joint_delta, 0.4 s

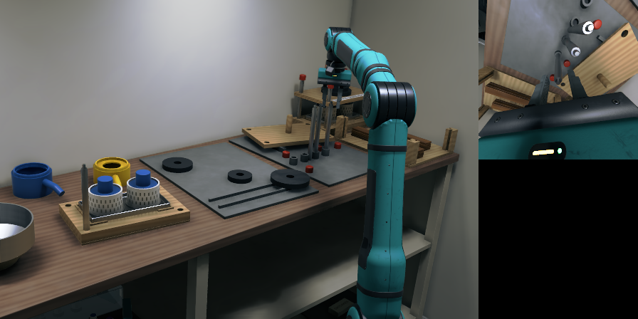R joints 18 10 77 0 92 13, 728 -216 200, 0 0 -100, 52 85 0, 37. Base. Camera -971 903 749, 85 -39 -36, -40 -92 6

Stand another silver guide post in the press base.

R500498525500476500500 B500500500
